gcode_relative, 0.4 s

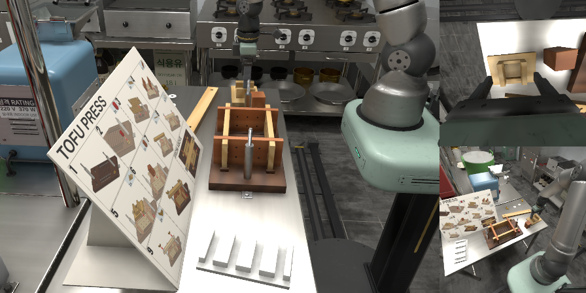R 413 -230 69, 0 0 -100, -5 100 0, 90. Camera 443 861 522, 4 -83 -55, -100 -5 1

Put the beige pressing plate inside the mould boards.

G91 G1 X0.8 Y0.0 Z-29.8
